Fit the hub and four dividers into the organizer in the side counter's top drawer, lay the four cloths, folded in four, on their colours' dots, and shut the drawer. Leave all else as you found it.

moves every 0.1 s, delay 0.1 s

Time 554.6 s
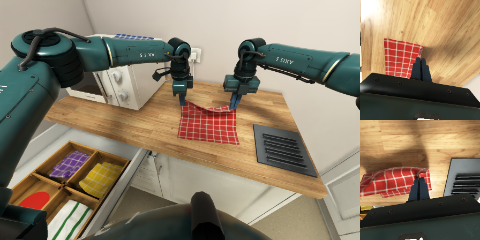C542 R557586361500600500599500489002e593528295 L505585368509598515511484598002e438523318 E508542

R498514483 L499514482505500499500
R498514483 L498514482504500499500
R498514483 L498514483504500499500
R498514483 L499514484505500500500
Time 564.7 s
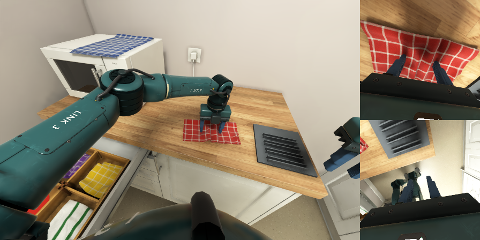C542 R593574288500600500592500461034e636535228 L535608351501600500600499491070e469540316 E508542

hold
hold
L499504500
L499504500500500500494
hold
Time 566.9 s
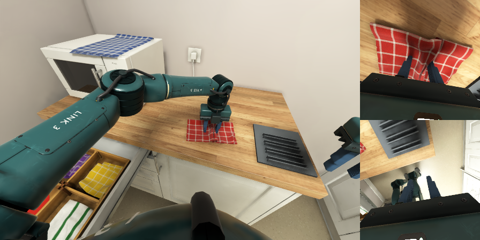C542 R593574288500600500592500461034e636535228 L535608351501600500600499491039e469540316 E508542

hold
L499504500500500501495
hold
hold
L499503500
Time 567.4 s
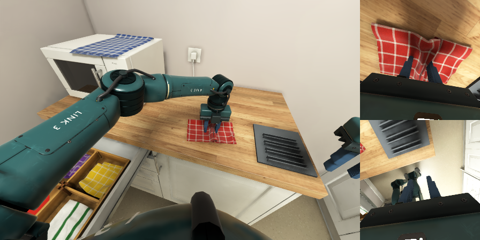C542 R593574288500600500592500461034e636535228 L535608351500600500600500491035e470540316 E508542

L499503500500500500495
hold
hold
hold
L500504500500500501494
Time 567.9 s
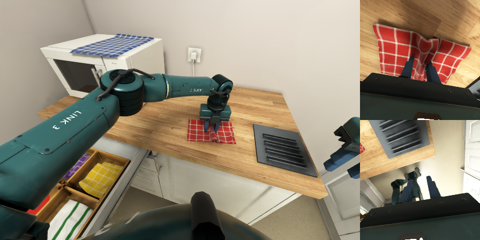C542 R593574288500600500592500461034e636535228 L535608351501600500600499491030e469540316 E508542

hold
hold
hold
L499503499500500500495
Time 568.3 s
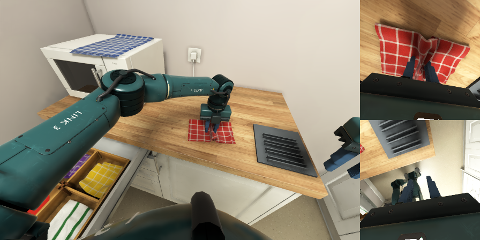C542 R593574288500600500592500461034e636535228 L535608351500600500600500491025e470540316 E508542

hold
L499504500
hold
L499503500499500501494
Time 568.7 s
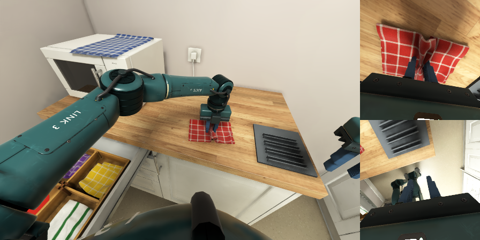C542 R593574288500600500592500461034e636535228 L535608351501600500600499491020e469540317 E508542

hold
L500504500
hold
L499504500500500500495
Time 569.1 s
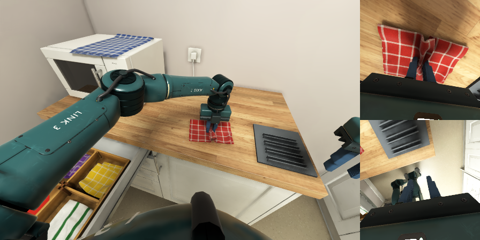C542 R593574288500600500592500461034e636535228 L535608351500600500600500491015e470540316 E508542

hold
L499503500500499500494
L499503500500499500494
hold
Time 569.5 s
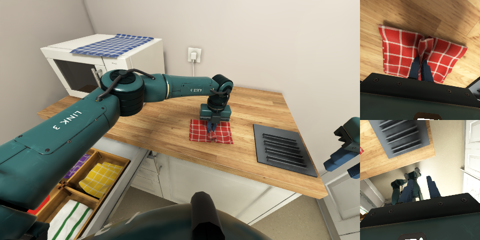C542 R593574288500600500592500461034e636535228 L535608351501600500600499491005e469540316 E508542

L499504500
hold
L499503500500500501490
hold
L499504500
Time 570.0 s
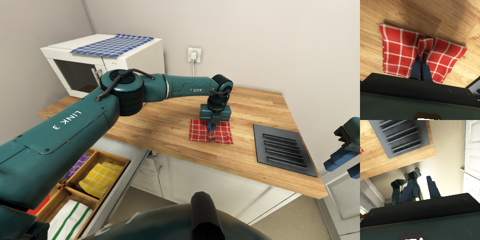C542 R593574288500600500592500461034e636535228 L535608351500600500600500492004e469540316 E508542

hold
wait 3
L499497500
L499490500
L500480500
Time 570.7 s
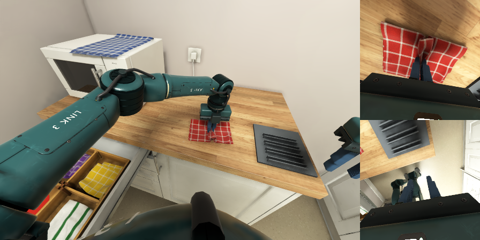C542 R593574287500600500592500461034e636535228 L535607351500600500600500492004e469540316 E508542

L500473500
L500471500
L500472500
L500472500
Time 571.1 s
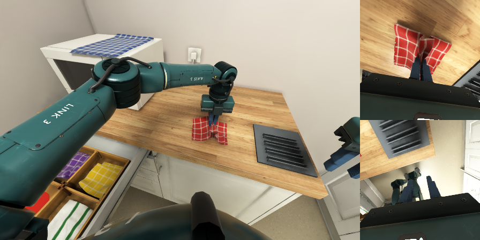C542 R593574288500600500592500461034e636535228 L535596350500600500600500492004e468534316 E508542

L499472500
L493476496500497500500
L486481492500495500500
L481484489499493500500
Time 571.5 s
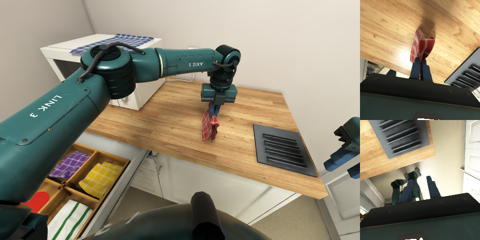C542 R593574288500600500592500461034e636535228 L533585349500600500600500494004e466528316 E508542

L480485489499492500500
L480485488499491500500
L481486488500491500500
L484489491500493500500
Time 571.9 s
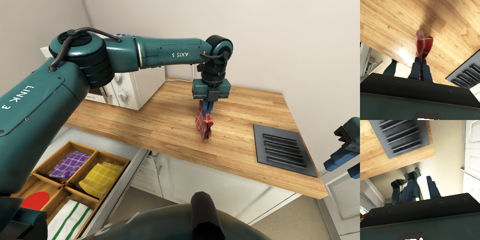C542 R593574287500600500592500461034e636535228 L525579344500600500600500506004e456523317 E508542

L489493494500496500500
L494497497499498500500
hold
hold
